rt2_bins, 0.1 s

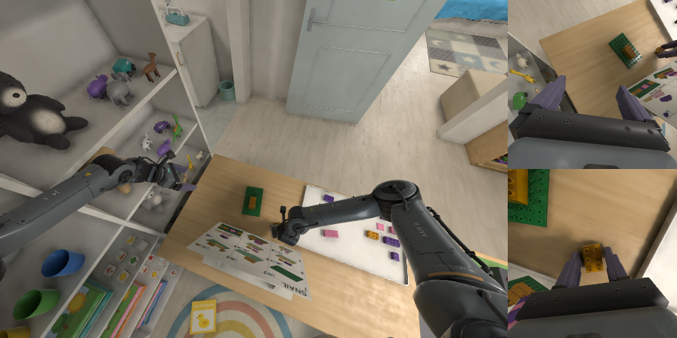R 354 -172 23, 31 -3 -95, -8 -100 0, 44. L 613 173 235, 13 -54 -83, -96 -29 4, 94. Base. Camera 224 -17 888, 48 -13 -87, -26 -97 0

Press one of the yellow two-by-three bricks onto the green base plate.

0 128 128 128 128 128 127 134 128 128 128 128 128 128 0 128 128 128
